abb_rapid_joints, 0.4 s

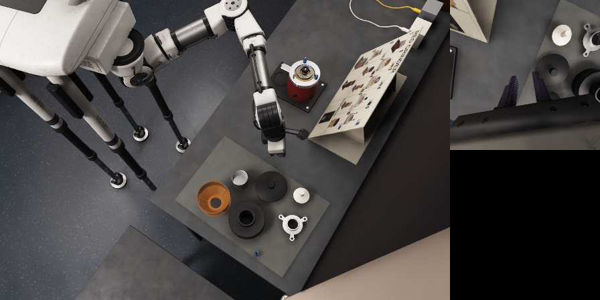R joints -48 100 90 110 -89 -83 -81, 748 -54 147, 20 3 -98, 31 -95 3, 29. Torso joints 639. Base. Camera 834 -534 1324, -20 33 -92, 94 34 -8
MoveAbsJ [-48.0,100.0,90.1,110.0,-88.5,-82.8,-80.9], vmax, fine, tool0;
g_MoveTo 28.5;
Set_torso [638.8];
Set_base [0.0,0.0,0.0];

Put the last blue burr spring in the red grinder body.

MoveAbsJ [-35.8,97.9,92.0,106.7,-85.1,-78.6,-72.9], vmax, fine, tool0;
Set_torso [637.5];
Set_base [-0.1,-0.1,0.0];
